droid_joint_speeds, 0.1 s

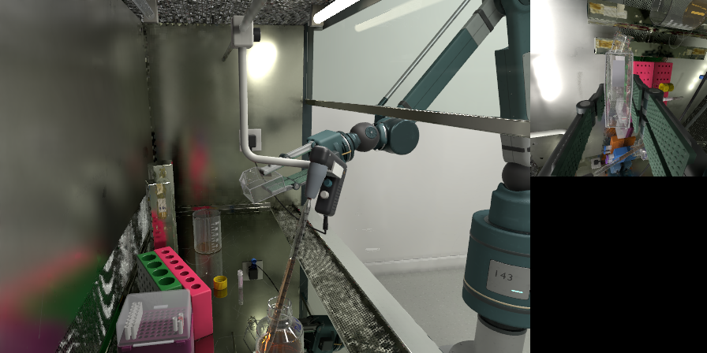R joints 37 17 138 26 19 -120, 801 -528 236, 84 -46 -29, -28 9 -96, 38. Torso joints 13. Camera 1542 -10 458, -79 -57 -23, -59 81 -1

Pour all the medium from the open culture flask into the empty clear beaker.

[-0.31, -0.30, -0.02, -1.45, 0.01, 1.15, 0.80, 0.000]
